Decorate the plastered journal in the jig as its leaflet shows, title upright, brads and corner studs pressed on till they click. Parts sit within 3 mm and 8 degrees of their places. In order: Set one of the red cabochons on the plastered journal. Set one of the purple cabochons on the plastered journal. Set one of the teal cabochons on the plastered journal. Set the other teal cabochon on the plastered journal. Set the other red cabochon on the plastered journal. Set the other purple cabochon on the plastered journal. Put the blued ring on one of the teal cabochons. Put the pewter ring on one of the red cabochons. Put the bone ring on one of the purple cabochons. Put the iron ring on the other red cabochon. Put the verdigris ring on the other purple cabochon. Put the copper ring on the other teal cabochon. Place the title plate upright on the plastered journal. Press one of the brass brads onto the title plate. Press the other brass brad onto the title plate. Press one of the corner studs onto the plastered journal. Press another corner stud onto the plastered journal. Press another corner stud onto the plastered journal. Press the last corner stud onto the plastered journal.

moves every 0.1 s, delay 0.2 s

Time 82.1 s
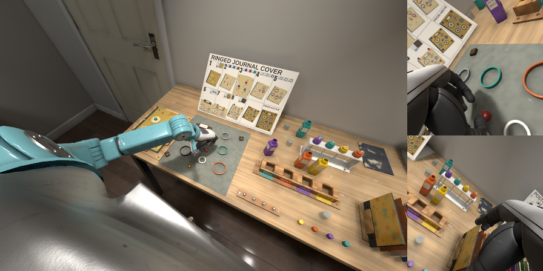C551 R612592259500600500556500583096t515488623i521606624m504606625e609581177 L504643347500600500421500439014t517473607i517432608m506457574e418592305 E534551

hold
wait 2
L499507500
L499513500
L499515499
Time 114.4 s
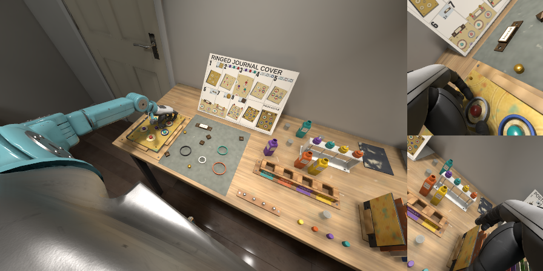C551 R612592259500600500556500583096t515488623i521606624m504606625e609581177 L456645386500600500433500426027t516482607i517425607m506455563e404575311 E534551

Li499499500m500501507
L500499500m500502507
Lm500500506
L500499500m500500505
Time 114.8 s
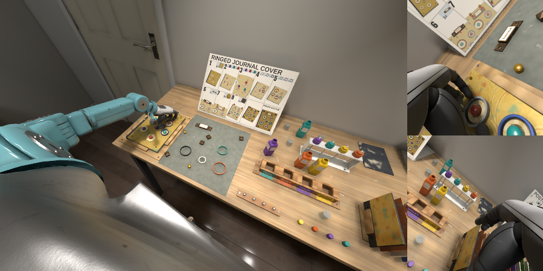C551 R612592259500600500556500583096t515488623i521606624m504606625e609581177 L456645386500600500433500426030t516484607i516422607m506457569e404575311 E534551

hold
hold
L500495500
L500490500
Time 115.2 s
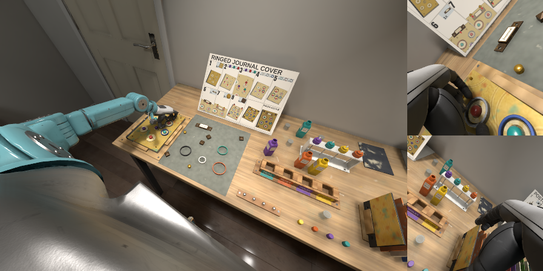C551 R612592259500600500556500583096t515488623i521606624m504606625e609581177 L456644386500600500433500426029t516484607i516423607m506457574e403574311 E534551

L502486498
L505484494t500498500i500502501
L514484483i500501500
L523487473500499500500t501494499i501505499m500500498
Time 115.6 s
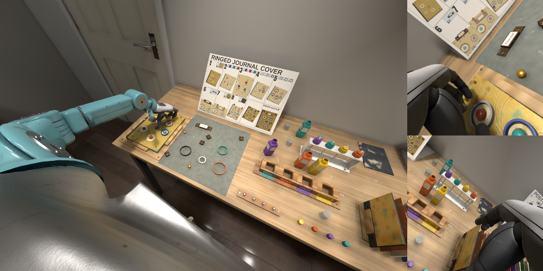C551 R612592259500600500556500583096t515488623i521606624m504606625e609581177 L457639385500600500433500426029t516484607i516423607m506457574e401571311 E534551

L530490464500498500500t501497500i500501500m500499500
L534493460500498500500t500496499i500504499m500500499
L535496458499498500500t500501500i500501501m500500501
L536498457499497500500t500499500i500503500
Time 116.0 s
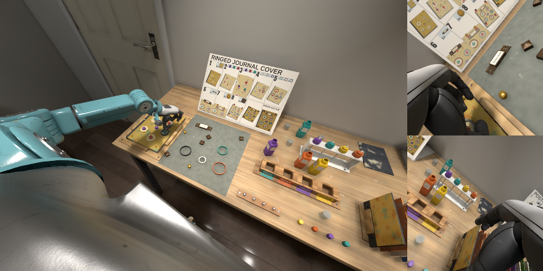C551 R612592259500600500556500583096t515488623i521606624m504606625e609581177 L468635371500600501434500425023t516479606i516426607m506456573e398570309 E534551

L536500458t501496499i501506499m500500498
L536502458500498500500t500501500i500499500m500500501
L536505458500498500500t500502500
L535508458500498500500
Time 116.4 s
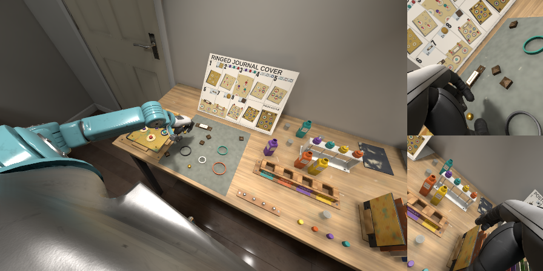C551 R612592259500600500556500583096t515488623i521606624m504606625e609581177 L483635354500600500437500422019t517477606i517431607m506457573e402580304 E534551

L533513461499498500500
L529516467
L520518477
L510517488500500500500
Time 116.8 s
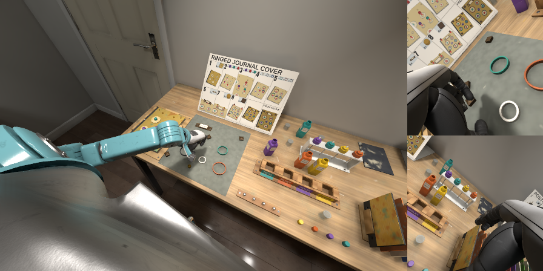C551 R612592259500600500556500583096t515488623i521606624m504606625e609581177 L497639338500600500439500421023t517480606i517427607m506457574e411593298 E534551

L503511495
hold
L500501500
hold
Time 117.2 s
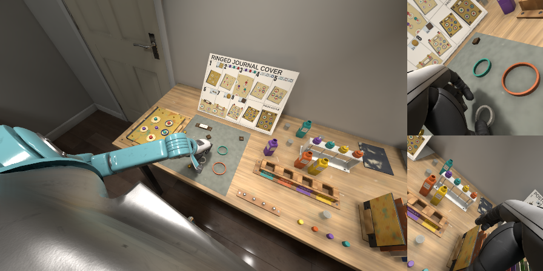C551 R612592259500600500556500583096t515488623i521606624m504606625e609581177 L499644334500600500439500421023t517480606i517427607m506457574e414596295 E534551

hold
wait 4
L499506501
L498512501
L499515500
